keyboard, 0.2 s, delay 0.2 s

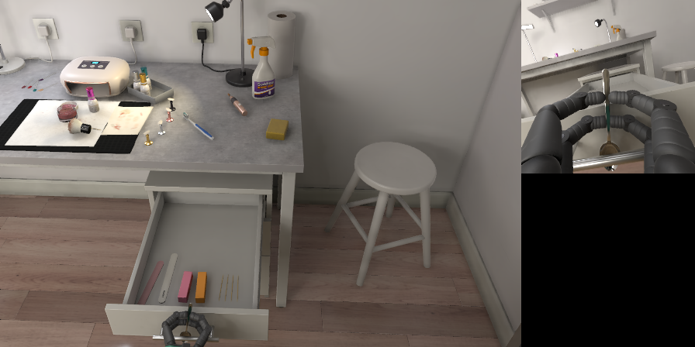R -170 1004 683, 4 -12 99, 98 21 -1, 3, tips 18 -11 130, 18 8 130, -18 6 129, -18 -7 128. Camera 1090, 1 63 78, 100 -1 0

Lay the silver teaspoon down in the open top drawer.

> r19 x3
